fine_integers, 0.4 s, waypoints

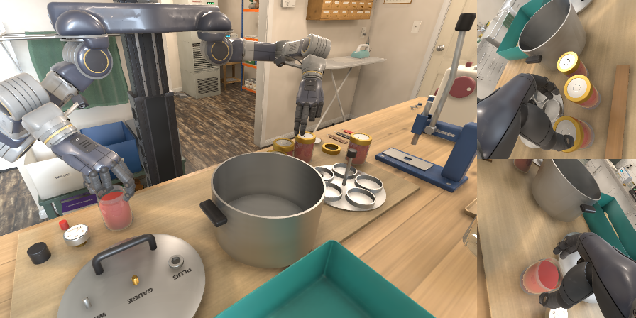R 438 -266 108, 0 0 -100, 70 71 0, 71, tips 15 4 124, 24 90 125, 6 90 125, -10 40 66, -21 39 59. L 464 287 146, -1 2 -100, -67 75 2, 74, tips 14 -2 124, 23 -91 125, 6 -91 125, -10 -41 64, -22 -39 57. Base. Camera 966 -279 450, -72 48 -50, 55 83 0
43796,-26559,10776,-11889,-29073,12,7085,1511,397,12450,2360,9013,12546,602,8952,12495,-968,4028,6589,-2139,3881,5943,46369,28698,14624,11164,-29290,-352,7412,1449,-200,12440,2346,-9125,12527,628,-9098,12494,-984,-4072,6368,-2168,-3943,5747,0,0,0

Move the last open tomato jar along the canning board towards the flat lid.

43837,-26607,9901,-11904,-29077,16,5372,1516,1694,12458,2362,8039,12553,600,7992,12504,-968,4028,6489,-2080,3884,5918,46417,23144,13934,18129,-25625,-157,7438,1455,-183,12438,2343,-9145,12525,626,-9119,12495,-986,-4069,6483,-2168,-3943,5947,-18,-5,-1
